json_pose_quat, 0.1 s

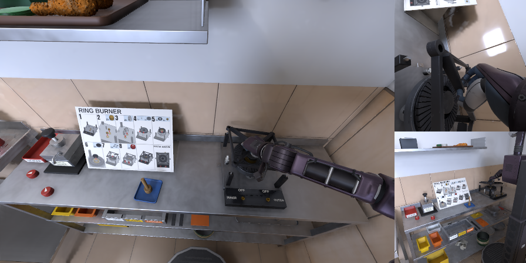R 496 -189 169, 34 -24 -91, 77 63 12, 0, tips 13 33 91, 16 50 94, 5 38 53, -8 36 47, -18 35 42. Base. Camera 130 1 681, 67 4 -74, 5 -100 0
{"arm": {"position": [0.496, -0.189, 0.169], "rotation": [0.208, 0.431, 0.878, -0.032], "gripper": 0.000, "thumb": [0.013, 0.033, 0.091], "index": [0.016, 0.050, 0.094], "middle": [0.005, 0.038, 0.053], "ring": [-0.008, 0.036, 0.047], "little": [-0.018, 0.035, 0.042]}, "base": [0.000, 0.000, 0.000]}

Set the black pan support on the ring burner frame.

{"arm": {"position": [0.493, -0.187, 0.156], "rotation": [0.214, 0.435, 0.874, -0.035], "thumb": [0.019, 0.058, 0.070], "index": [0.024, 0.018, 0.057], "middle": [0.006, 0.038, 0.053], "ring": [-0.008, 0.036, 0.046], "little": [-0.018, 0.035, 0.043]}}
